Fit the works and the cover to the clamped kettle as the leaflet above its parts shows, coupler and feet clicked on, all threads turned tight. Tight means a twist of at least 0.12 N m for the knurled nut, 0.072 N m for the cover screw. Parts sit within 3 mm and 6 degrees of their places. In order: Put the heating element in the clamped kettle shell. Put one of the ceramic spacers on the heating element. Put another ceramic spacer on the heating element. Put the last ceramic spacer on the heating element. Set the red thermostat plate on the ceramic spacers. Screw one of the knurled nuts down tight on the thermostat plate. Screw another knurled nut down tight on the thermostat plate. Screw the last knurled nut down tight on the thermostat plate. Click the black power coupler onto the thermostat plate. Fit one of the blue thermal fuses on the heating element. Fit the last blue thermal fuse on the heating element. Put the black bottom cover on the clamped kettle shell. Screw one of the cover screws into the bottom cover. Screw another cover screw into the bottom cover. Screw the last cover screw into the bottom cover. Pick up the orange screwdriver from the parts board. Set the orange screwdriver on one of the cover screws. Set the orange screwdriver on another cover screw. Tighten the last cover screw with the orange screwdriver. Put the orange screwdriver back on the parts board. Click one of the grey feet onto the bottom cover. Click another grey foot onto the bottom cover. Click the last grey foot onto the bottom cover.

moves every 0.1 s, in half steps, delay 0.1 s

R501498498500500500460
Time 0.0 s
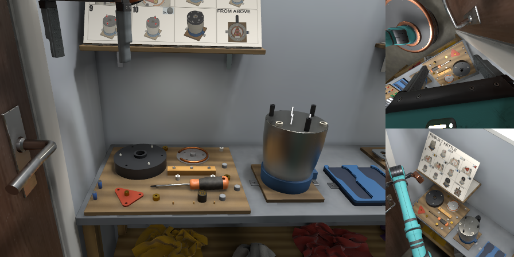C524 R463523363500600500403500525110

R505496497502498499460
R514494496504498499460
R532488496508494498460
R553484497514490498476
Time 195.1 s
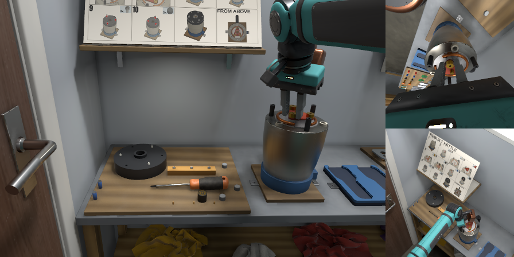C524 R566561406519594527418500557023

R499498498503392501500
R499498498500394500500
R500498498500394500500
R500498500500394500500
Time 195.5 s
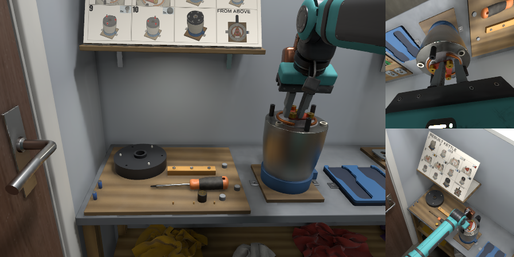C524 R565561406499594534400500498023

R500498500502392500500
R500498500502390501500
R499498497500386500500
R500498500500380500500
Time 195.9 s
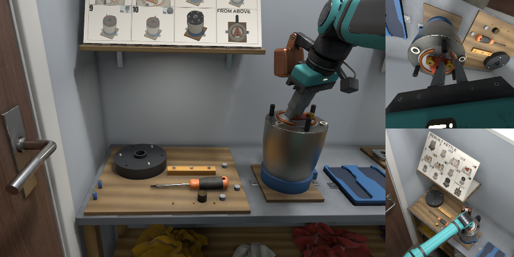C524 R565561406480594527420500440023

R500498500500374500500
R500500500498368501500
R499498498498364501500
R499498498498362501500
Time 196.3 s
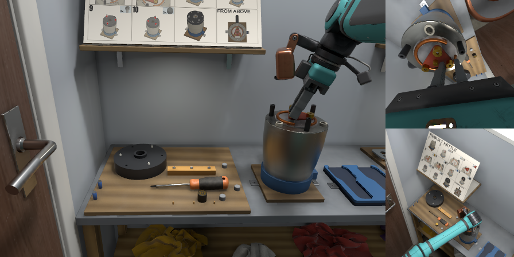C524 R565561406467594507480501402023

R500498498500362500500
R500498498498362500500
R499500498498374499500
R499498497498396499500
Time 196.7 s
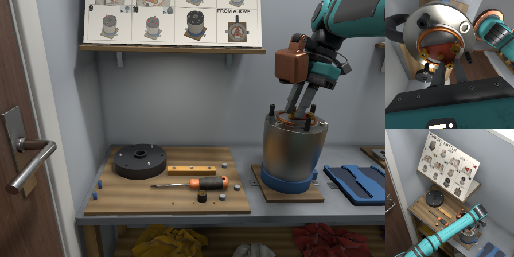C524 R566561406471594482556501417023

R500498497498428499500
hold
hold
R499498498500496500500
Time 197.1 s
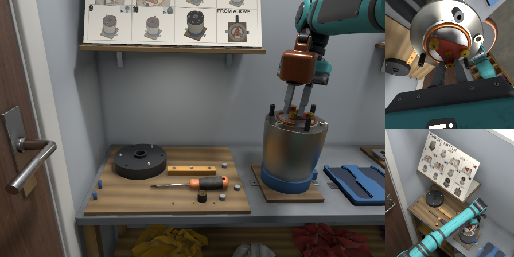C524 R566561406482594471584500446023

hold
hold
hold
R501498497500502500486
hold
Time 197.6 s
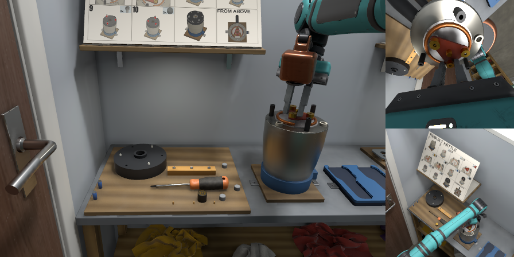C524 R565561406482594471584500446023

hold
hold
R499498498500510500500
R499498498500548500500
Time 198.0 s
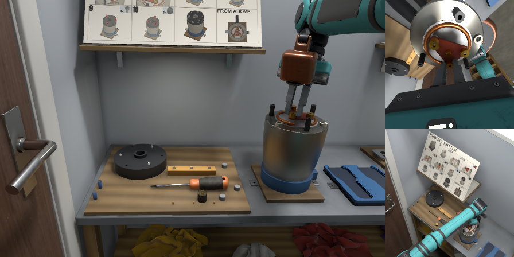C524 R566561406482594471584500446016

R499498498500592500500
R499498498502626499500
R499498499501638499500
R499498497500642500500
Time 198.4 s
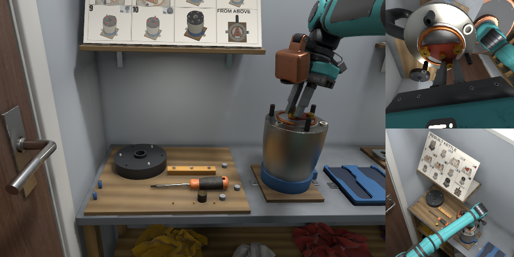C524 R566561406470594484547500412016

R499498497500640500500
R498498498500640502500
R498498498500636500500
R498498498500630502500
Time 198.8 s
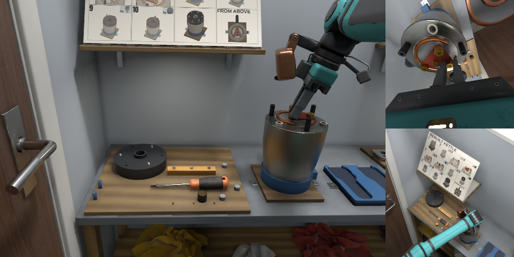C524 R566561406468594511468500405016

R499498498500624500500
R499498498501616502500
R499498499501610501500
R498498499502606501500
